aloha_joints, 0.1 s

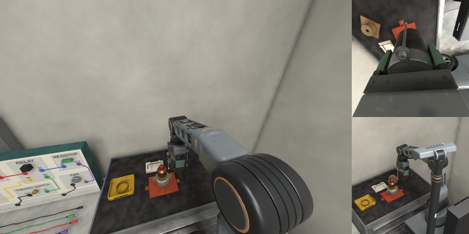R joints -4 1 107 0 73 -81, 431 27 234, -1 0 -100, -100 8 1, 74. Torso joints 575. Base. Camera 29 143 673, 86 -23 -46, -25 -97 0
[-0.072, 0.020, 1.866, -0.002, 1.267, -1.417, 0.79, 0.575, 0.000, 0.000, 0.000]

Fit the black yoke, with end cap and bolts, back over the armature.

[-0.171, 0.082, 1.727, 0.004, 1.334, -1.296, 0.68, 0.575, 0.000, 0.000, 0.000]
